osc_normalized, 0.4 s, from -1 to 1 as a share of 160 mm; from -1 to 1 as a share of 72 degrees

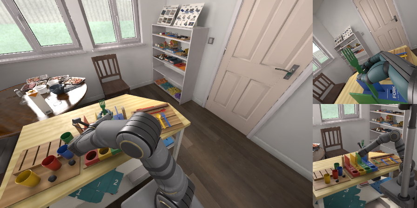R 540 106 242, 98 -10 -19, -10 -100 0, 9, tips 13 28 105, 17 51 106, 4 49 105. Base. Head -33 39. Camera 11 112 661, 65 -43 -63, -55 -83 0

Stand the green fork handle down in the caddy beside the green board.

[-0.004, 0.003, -0.097, -0.020, -0.004, 0.000, 1.00, 0.000, 0.000, 0.000, 0.000, 0.000, 0.000, 0.000, 0.000, 0.000, 0.000, 0.000, 0.000, 0.000, 0.000]
